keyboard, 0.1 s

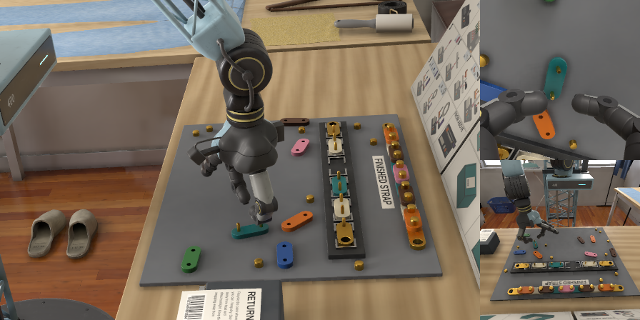R -42 695 1140, -4 99 10, -39 -10 91, 26, tips 0 -26 158, 30 124 157, 0 23 160, -30 125 157. Camera 1512, -4 47 88, 100 9 0

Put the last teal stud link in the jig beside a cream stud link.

> f3 s1 e1
